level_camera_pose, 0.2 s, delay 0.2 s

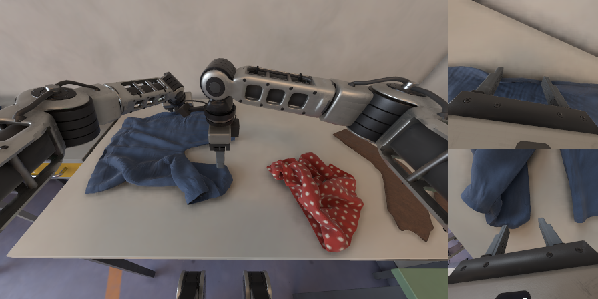R -10 326 296, 0 100 0, 1 0 100, 60. L -193 374 617, -12 75 65, 98 0 18, 79. Base. Head 0 46. Camera 1202, 0 72 70, 100 0 0
R498581324500600500501500600060 L452593404488575565598500518079 B500500500 E500500

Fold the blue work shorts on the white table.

L451585405490575565599500515079
